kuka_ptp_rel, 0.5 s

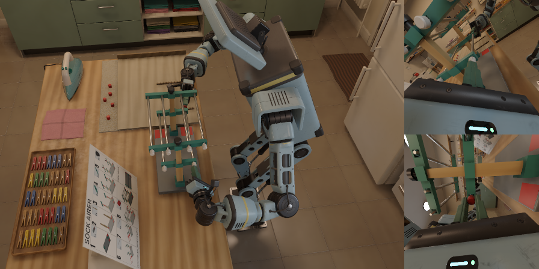R joints 60 53 -62 123 -32 19 -13, 393 -34 158, 15 99 3, 17 0 -99, 17. L joints 19 47 17 101 -46 88 -127, 388 333 158, 11 -99 -7, -65 -2 -76, 0. Torso joints 418. Base. Camera 477 1202 1384, -9 -65 -76, -99 11 2

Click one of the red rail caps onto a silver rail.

R: PTP_REL {A1 1.41, A2 -1.41, A3 -1.85, A4 -0.04, A5 -1.11, A6 -1.73, A7 0.88}
R: GRIP(0.0)
